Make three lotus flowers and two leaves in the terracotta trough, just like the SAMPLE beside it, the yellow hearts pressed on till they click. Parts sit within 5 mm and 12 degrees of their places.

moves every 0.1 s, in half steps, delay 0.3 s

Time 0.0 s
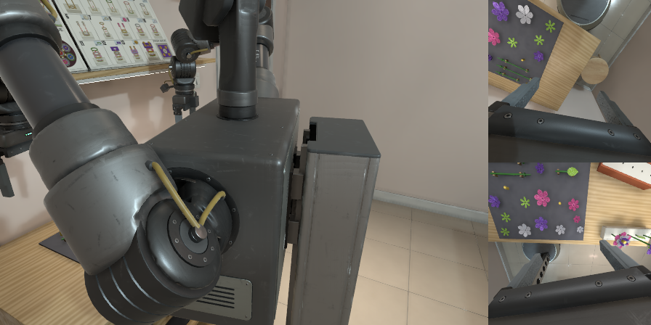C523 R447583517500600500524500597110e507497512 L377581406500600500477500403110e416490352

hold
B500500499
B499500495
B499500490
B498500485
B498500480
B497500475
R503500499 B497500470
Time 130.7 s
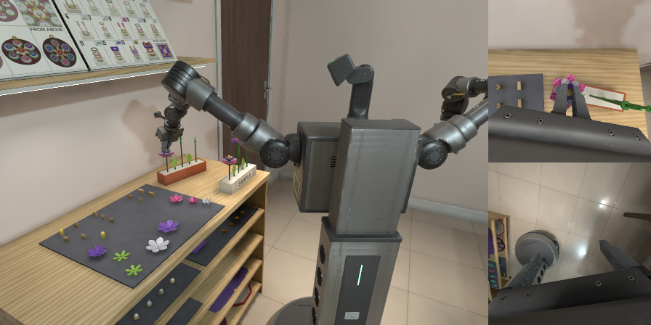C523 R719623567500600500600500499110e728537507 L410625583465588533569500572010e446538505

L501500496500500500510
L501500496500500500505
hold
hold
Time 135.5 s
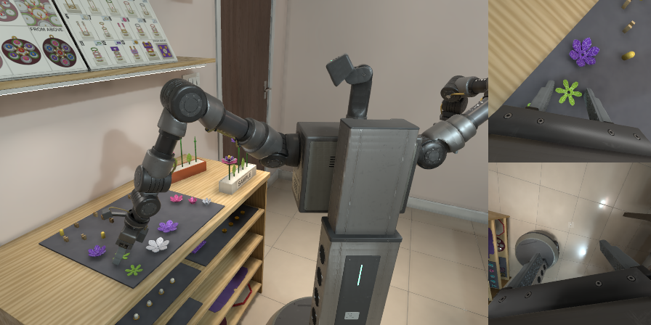C523 R719622567500600500600500499110e728537507 L401662444453589500499500600057e457543452

hold
L500500500500500500497
hold
hold
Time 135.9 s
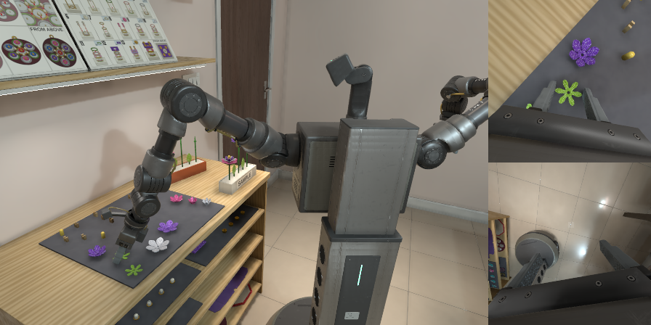C523 R719622567500600500600500499110e728537507 L401662444454589500499500600051e457543452

L500500500500500500497
hold
L500496500
L500478500500500500497
L496458501
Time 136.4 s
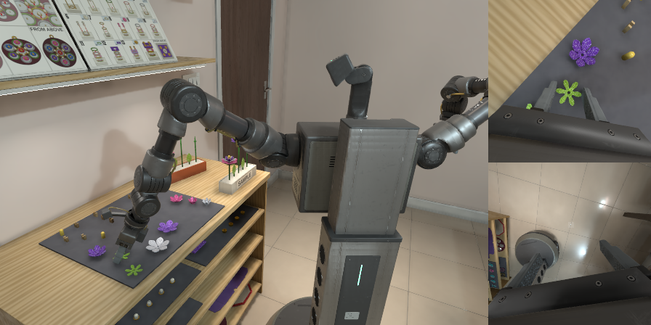C523 R719622567500600500600500499110e728537507 L401662444454589500499500600048e457543452

L472448504497506503500
L443448518497512505500
L422462541501518502497
L418478567505524496496
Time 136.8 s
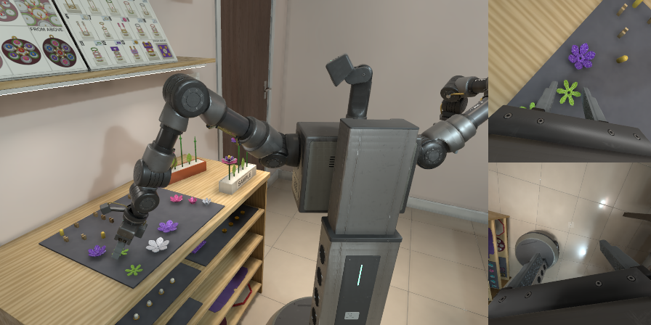C523 R719622567500600500600500499110e728537507 L400657444454589500499500600045e458540453

L431484590510526491508
L446480602517528486508
L462480608522528483500
L474484606524526482500
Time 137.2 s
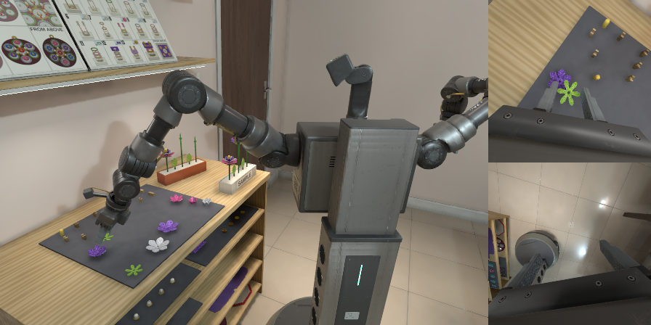C523 R719622567500600500600500499110e728537507 L385650454454589507514499599043e456538459

L488492610524526482500
L497498612526526484500
L509506619527526485500
L520508619526524488500
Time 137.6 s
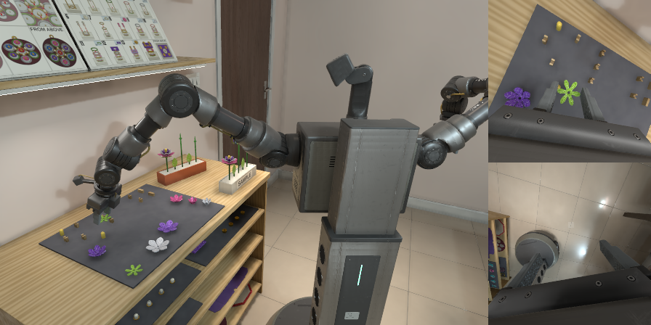C523 R719622567500600500600500499110e728537507 L378646476468591528531482594043e451542463

L530508618522522491508
L537506614519520492500
L544500610515518495500
L549494606512514498500
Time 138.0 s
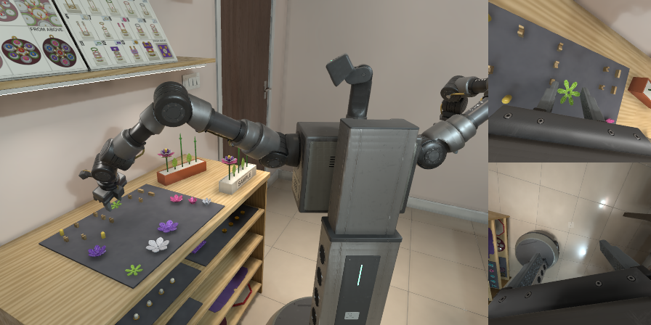C523 R719622567500600500600500499110e728537507 L381648500484587548544463582043e447548464

L555488603507512504500
L560484599504510505500
L560478594500508506500
L562474594498506507500
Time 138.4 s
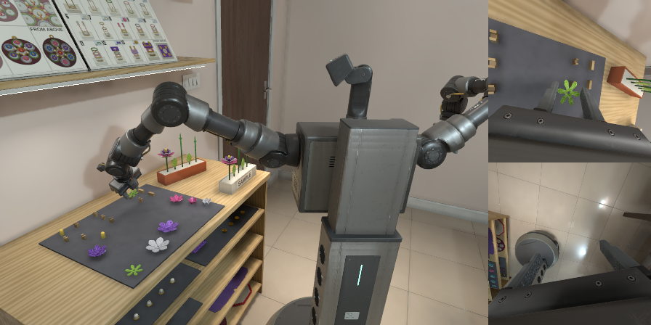C523 R719622567500600500600500499110e728537507 L390648523492582557552454572042e444549468

L563470589495506510500
L564468587495506510500e521452554
L564466585493504511500
L564464585491504511500
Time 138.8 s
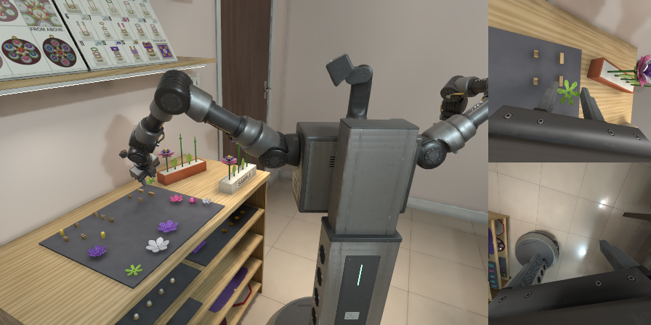C523 R719622567500600500600500499110e728537507 L403643542491582557558458570042e446542475

L566462584489504512500
L568462584489502512500e525468549
L567460582489502512500e514484533
L565458581489502512500e506492532
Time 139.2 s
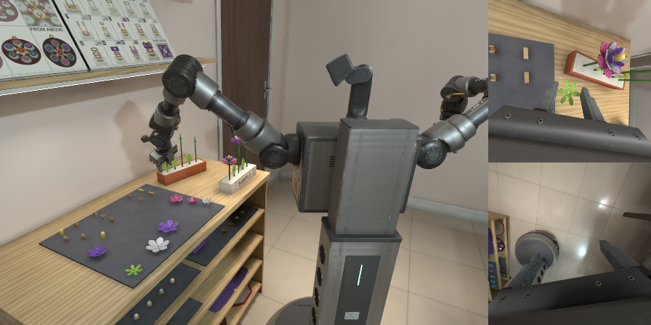C523 R719622567500600500600500499110e728537507 L416636560486584552563467570042e451532487

L564458579489502512500e504494547
L565458581487502512500e506496559
L567456582488502514500e512496574
L566456580488502514500e520496584
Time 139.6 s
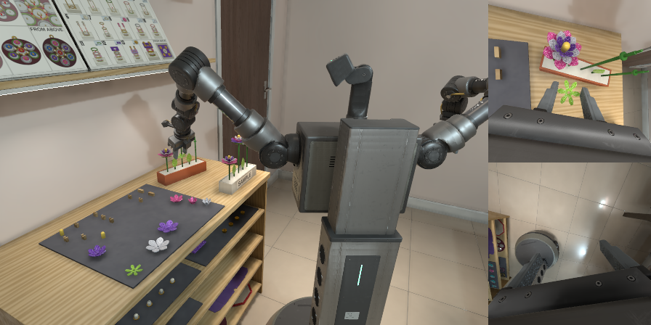C523 R719622567500600500600500499110e728537507 L430628576479587546567478571042e455527496

L562458579487502512500e523498589
L554464573486500510500e523502587
L537476560492500509500e515510571
L519490542495502506500e505514549
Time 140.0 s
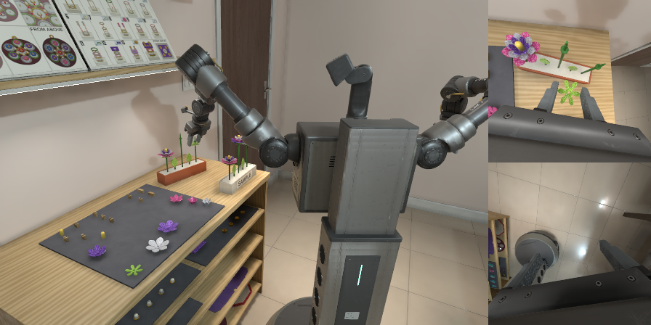C523 R719622567500600500600500499110e728537507 L443619592471588538569492572042e458526511

L506498521e499512525
L500498508e499504509
Le501502502
hold
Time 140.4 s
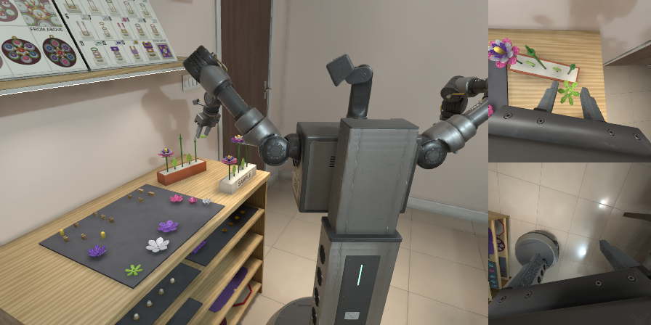C523 R719622567500600500600500499110e728537507 L450615603467588532569500572042e461528525

hold
L485500513e488514508
L468500525e480528517
L456504534500498500500e484528524
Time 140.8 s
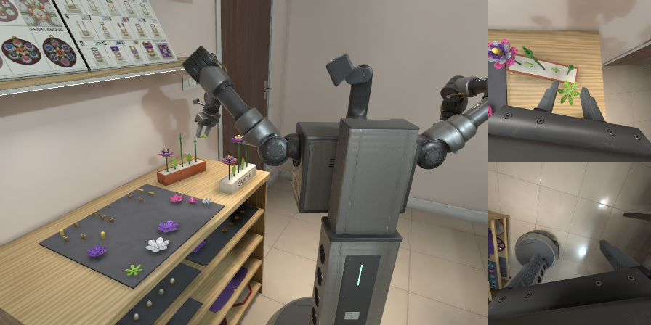C523 R719622567500600500600500499110e728537507 L450615604467588533570500572042e461528526

L457504536e493520525
L466504531
L477504522
L486504510
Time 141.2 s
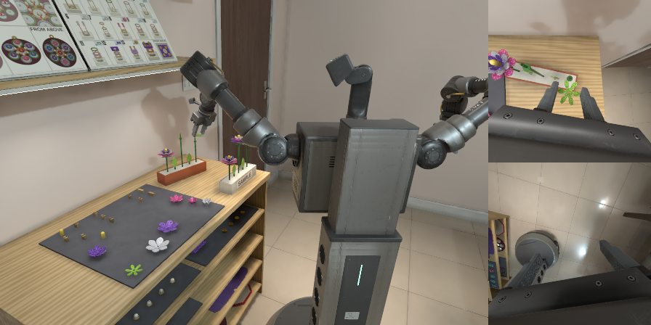C523 R719622567500600500600500499110e728537507 L443616609467589532569500572042e458532529

L495506504
L498508501
L500508500
hold
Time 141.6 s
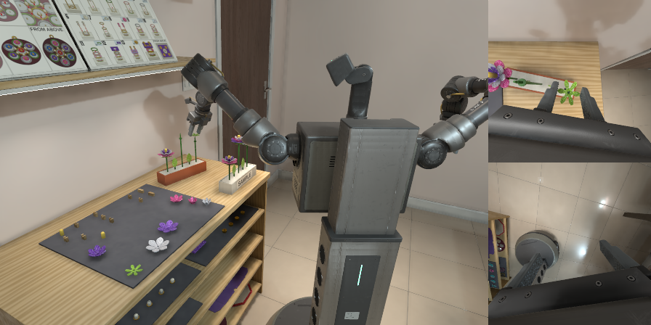C523 R719622567500600500600500499110e728537507 L439617613466588532569500572042e458534532

hold
hold
L500504500
L500508500500500500516
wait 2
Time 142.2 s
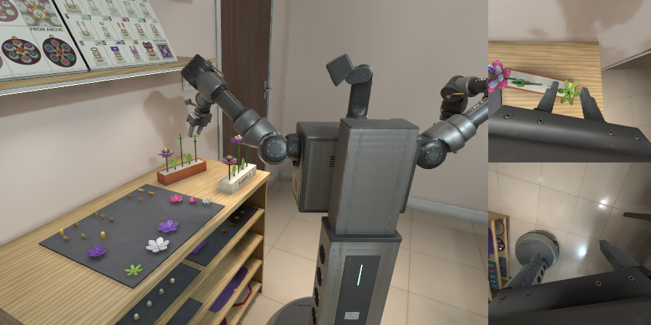C523 R719622567500600500600500499110e728537507 L439618613466588532569500572042e458535533

hold
hold
hold
L501498498
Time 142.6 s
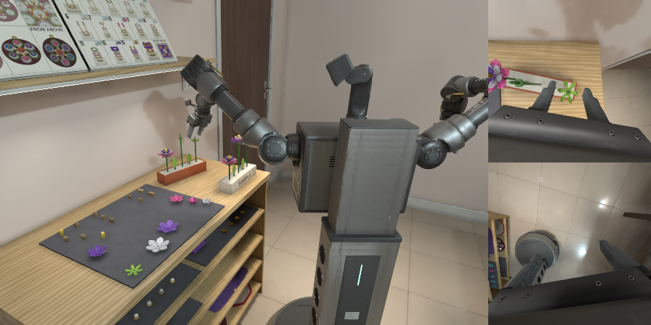C523 R719622567500600500600500499110e728537507 L439619613466588532569500572058e457535533

L513488488
L523480472
L518484442496496499500
L502498411489490499503
L481518397484484496500
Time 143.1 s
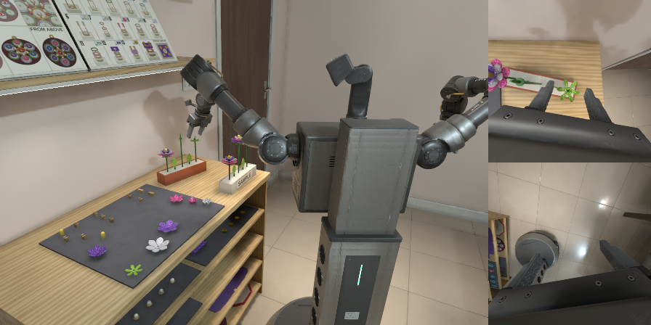C523 R719622567500600500600500499110e728537507 L440618612466588532569500572058e458535532

L465532394482482497505
L459540393482480497500
L459540395483480499503
L461540393483480499500
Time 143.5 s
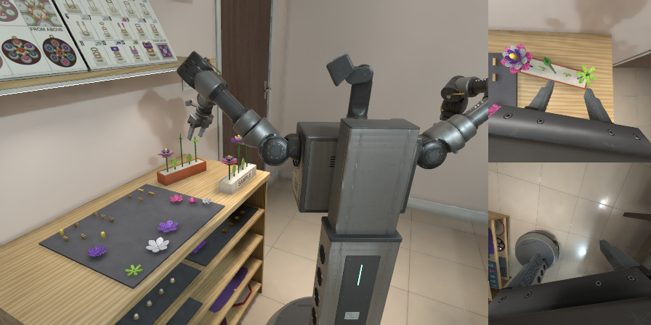C523 R719622567500600500600500499110e728537507 L441617597465590525565504576060e455532523

L460538391483480499503
L461538393485480500500e487508458
L461538395485480500500e496498461
L463538394488478502500e494502460
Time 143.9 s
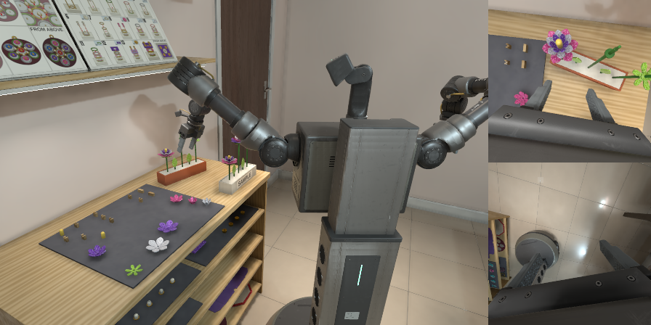C523 R719622567500600500600500499110e728537507 L431626573464593508552513584069e448537511

L466536395488478502505
L467538393490480503500
L467538393492480502503
L473536391495482504500
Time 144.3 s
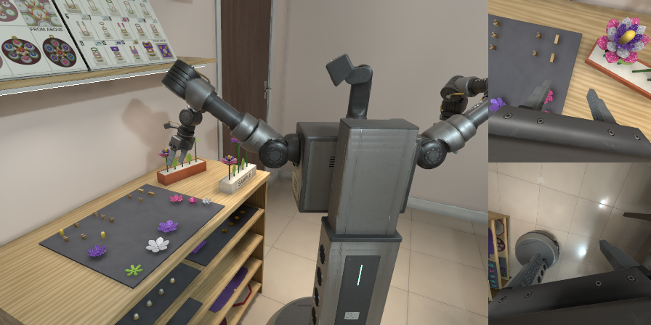C523 R719622567500600500600500499110e728537507 L424633554463593496541520589069e447538504

L477534392497482505500
L483530390500482506500
L487528389500484506505
L493524389504486505500
